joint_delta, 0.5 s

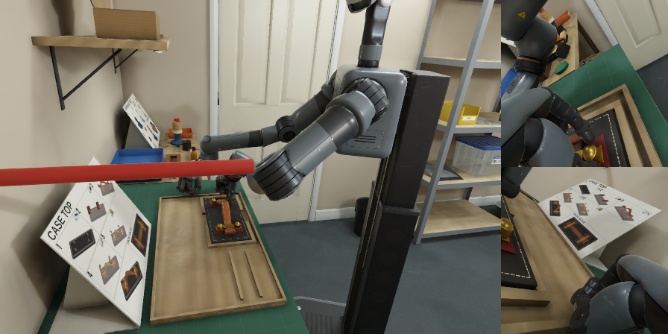R joints 39 10 -17 47 83 -56 -81, 650 -20 830, 13 40 -91, 29 86 42, 0, tips 35 64 80, 22 19 96, 6 44 75, -13 40 67. L joints 43 49 -82 111 23 -38 43, 473 3 866, 3 -3 -100, -63 77 -4, 10, tips 16 -28 124, 25 -64 125, 6 -43 74, -13 -41 66. Torso joints 753. Base. Camera 218 1036 1440, 15 -91 -38, -98 -19 5

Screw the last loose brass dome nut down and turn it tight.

R501498501493502501494501t493480508i505560526m500500500r500500501 L452478535504428434580499t500500500i500500500m500500501r500500501 B500500500
